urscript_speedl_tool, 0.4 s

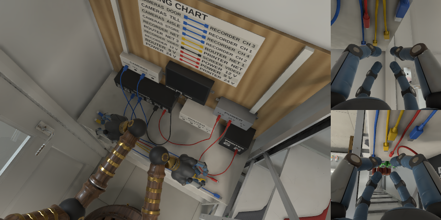R 167 1185 133, 67 71 -21, 69 -49 52, 34, tips 0 -27 179, 27 0 179, 0 27 179, -27 0 179. L -299 1182 374, -66 72 23, 24 49 -84, 35, tips 0 27 179, 27 0 179, 0 -27 179, -27 0 179. Base. Camera 1264, 0 93 37, 100 0 0

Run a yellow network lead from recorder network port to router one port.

speedl(in_tool([0.010, -0.004, 0.005, 0.04, -0.03, 0.05]), a=5) # right
rq_move(211) # right
set_thumb([0.000, 0.000, 0.000]) # right
set_index([0.000, 0.000, 0.000]) # right
set_middle([0.000, 0.000, 0.000]) # right
set_ring([0.000, 0.000, 0.000]) # right
speedl(in_tool([0.005, 0.003, 0.016, -0.04, -0.04, -0.06]), a=5) # left
rq_move(209) # left
set_thumb([0.000, 0.000, 0.000]) # left
set_index([0.000, 0.000, 0.000]) # left
set_middle([0.000, 0.000, 0.000]) # left
set_ring([0.000, 0.000, 0.000]) # left
set_base([0.000, 0.000, 0.000])
